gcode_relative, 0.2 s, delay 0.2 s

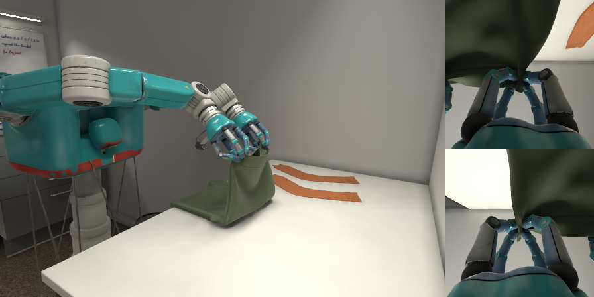R 625 -42 1001, 71 -13 -69, 61 61 51, 6, tips 0 -10 120, 12 0 119, 0 10 119, -9 0 119. L 649 97 1001, 71 -14 -69, -35 78 -51, 6, tips 0 10 120, 9 0 119, 0 -9 120, -6 0 118. Base. Camera 857 -719 1177, -38 90 -21, 92 39 2

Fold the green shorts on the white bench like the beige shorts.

T1 G91 G1 X12.1 Y-1.7 Z-0.4 A0.0 B0.0 C0.0 S0.0
T2 G91 G1 X12.0 Y-1.9 Z0.3 A0.2 B-0.2 C-0.2 S0.0
M100 (base) -12.3 -0.2 0.2
